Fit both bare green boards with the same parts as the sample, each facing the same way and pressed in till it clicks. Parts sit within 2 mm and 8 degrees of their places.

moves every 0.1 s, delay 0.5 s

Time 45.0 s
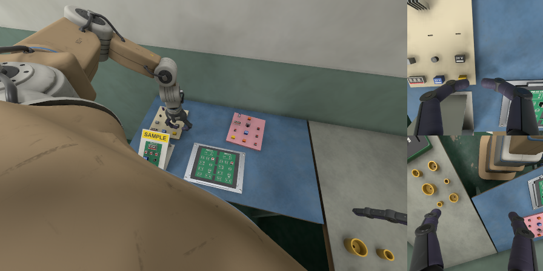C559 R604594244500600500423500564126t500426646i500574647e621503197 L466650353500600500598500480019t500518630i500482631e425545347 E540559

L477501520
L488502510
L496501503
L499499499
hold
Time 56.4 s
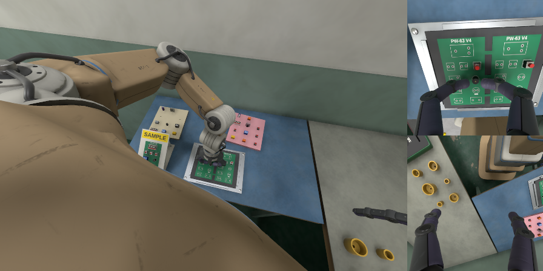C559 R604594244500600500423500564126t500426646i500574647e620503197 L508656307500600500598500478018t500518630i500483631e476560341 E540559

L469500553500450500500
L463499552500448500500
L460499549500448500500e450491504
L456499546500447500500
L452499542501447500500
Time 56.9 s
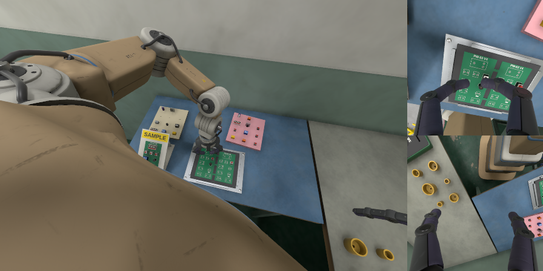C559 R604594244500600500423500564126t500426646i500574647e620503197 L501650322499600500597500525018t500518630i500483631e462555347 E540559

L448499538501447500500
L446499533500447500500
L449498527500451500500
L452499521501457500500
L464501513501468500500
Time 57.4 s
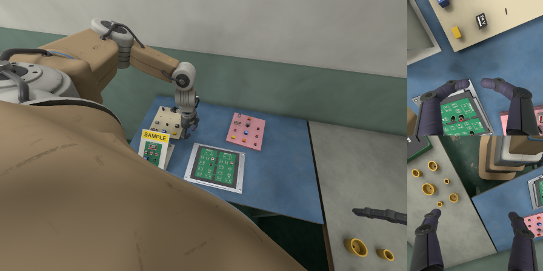C559 R604594244500600500423500564126t500426646i500574647e621503197 L479651347500600500533500594018t500518630i500483631e434551348 E540559

L478502507500480500500
L490501503500490500500
hold
hold
L500499498
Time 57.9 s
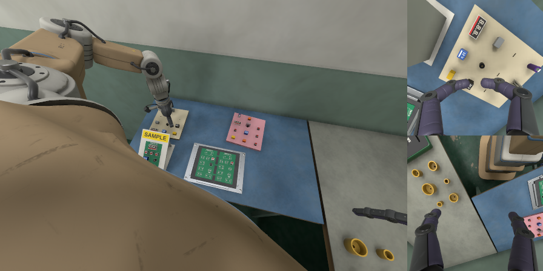C559 R605594244500600500423500564126t500426646i500574647e621503197 L454651361500600500452500588018t500518630i500483631e415548342 E540559

hold
hold
hold
hold
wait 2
L501498498
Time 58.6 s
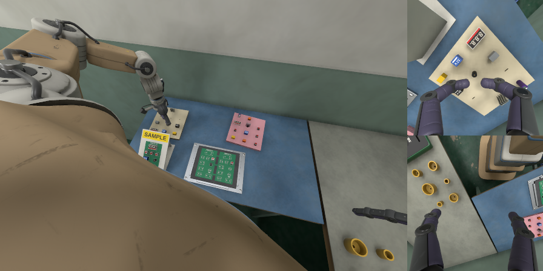C559 R605594244500600500423500564126t500426646i500574647e621503197 L451652362500600500445500583018t500518630i500483631e413548341 E540559

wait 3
L501506498
L502513498500500501500
L501516498
L501515499
L500511499
L499505498
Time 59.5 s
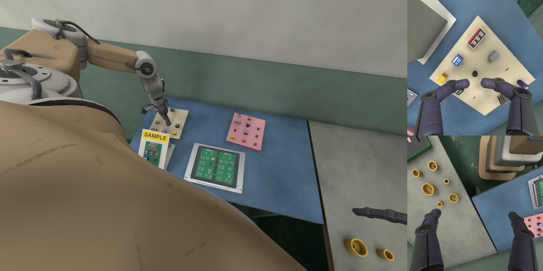C559 R605594244500600500423500564126t500426646i500574647e621503197 L452653361500600500445501583018t500518630i500483631e414549341 E540559

L500501498
L500499499
hold
hold
Lt500495500i500505500
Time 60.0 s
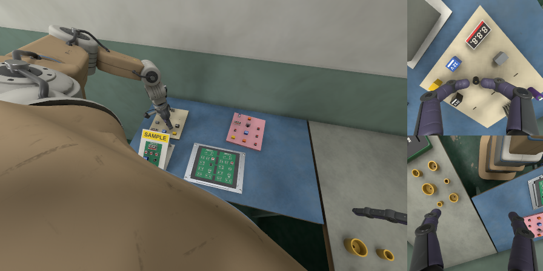C559 R604594244500600500423500564126t500426646i500574647e621503197 L452660361499600499445500583018t500518630i500483631e417553342 E540559

hold
Lt500495500i500505500
Lt500496500i500505500
Lt500501499i500501499
Lt500495495i500511493
Lt500489491i500520486
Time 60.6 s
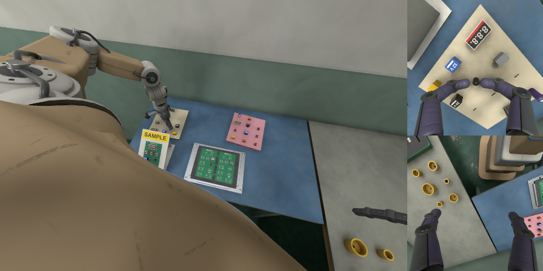C559 R605594244500600500423500564126t500426646i500574647e621503197 L452660361500600500445500583012t500514630i500486631e417553342 E540559

Lt500484489i500524482
Lt500485490i500523484
Lt500484490i500524484
Li500524483
hold
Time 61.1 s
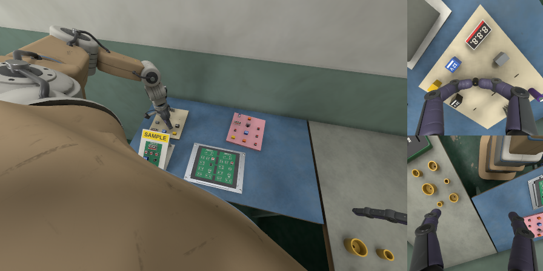C559 R605594244500600500423500564126t500426646i500574647e621503197 L452660361500600500445500583006t500513629i500489629e417553342 E540559

hold
L500488499
L500478498
L503475496e496487501
L509478492
L521487483
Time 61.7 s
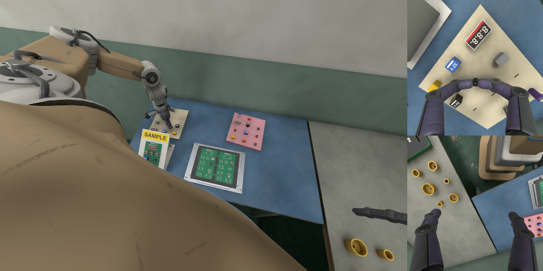C559 R605594244500600500423500564126t500426646i500574647e621503197 L452660361500600500445500583006t500512629i500489630e417553342 E540559

L532495474
L542498467
L549499461
L551499458e547513511
L551499458500501500500e553512509
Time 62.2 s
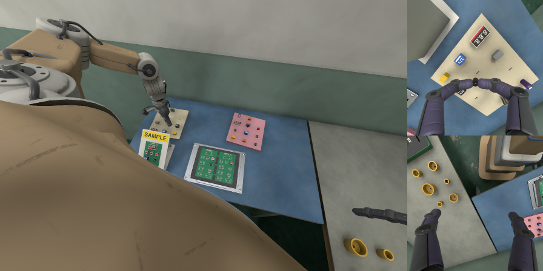C559 R605594244500600500423500564126t500426646i500574647e621503197 L455651359500600500445500583006t500512629i500489630e416549343 E540559

L552498458
L551498459
L551498459499500500500e565505495
L551499458e569498490
L550499460e567496484
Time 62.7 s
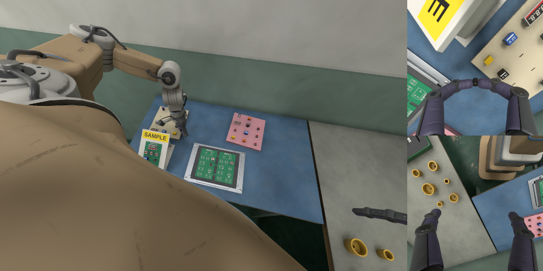C559 R604594244500600500423500564126t500426646i500574647e621503197 L479651341499600500445500583006t500512629i500489630e437555348 E540559

L551498459e565496477
L547498462500501499500e558495473
L541500466
L530506475
L518513484
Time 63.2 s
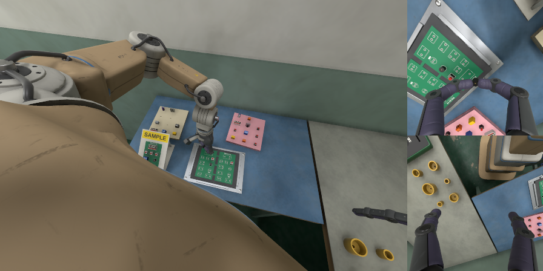C559 R604595244500600500423500564126t500426646i500574647e620503197 L506651319499600500445500584006t500512629i500489630e471557344 E540559

L507515493
L500512498
L498506500
hold
L499499500
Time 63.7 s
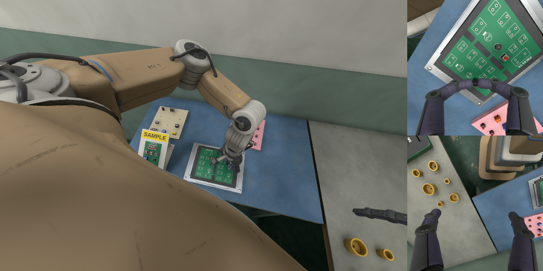C559 R604594244500600500423500564126t500426646i500574647e620503197 L528653303499600500446500584006t500512629i500489630e492559332 E540559

hold
hold
hold
L498499501
L497499501
